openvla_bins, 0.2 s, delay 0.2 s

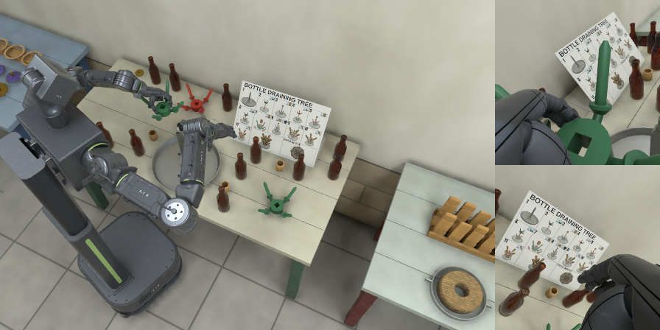R -102 -87 1595, 1 54 84, 70 -60 38, 81, tips 13 -10 103, 18 89 104, 3 90 105, -11 90 102, -24 88 86. L -355 -237 1841, 24 76 60, -81 50 -31, 52, tips 13 -8 105, 20 -72 105, 5 -73 105, -8 -36 47, -18 -35 43. Base. Camera 1727, -1 -54 -84

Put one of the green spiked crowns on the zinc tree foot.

128 128 128 128 128 128 255 128 128 128 128 128 128 128 128 128 128 128 128 128 128 128 140 142 120 126 136 138 118 128 128 128 128 128 128 128 128 128 128 128 128 128 128 128 128 128 128
